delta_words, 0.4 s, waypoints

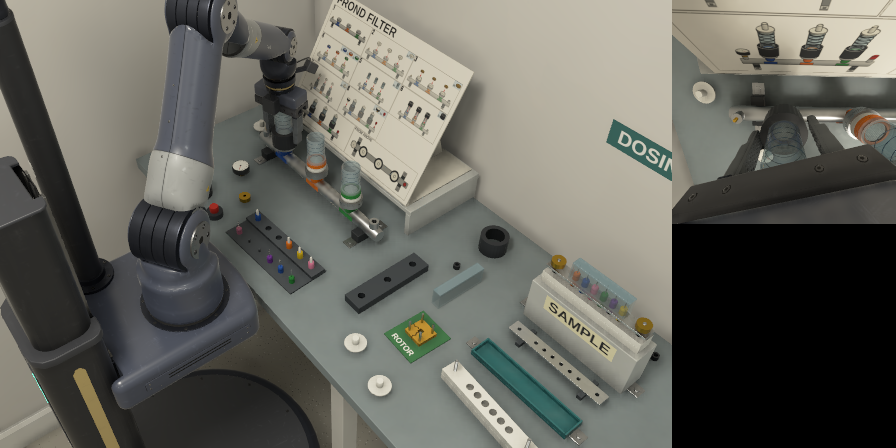R -122 995 1295, 1 100 0, 83 -1 -56, 66. Base. Camera 1892, 0 70 71, 100 1 0

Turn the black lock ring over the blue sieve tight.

R away 1 cw 9 close 14 B500500500
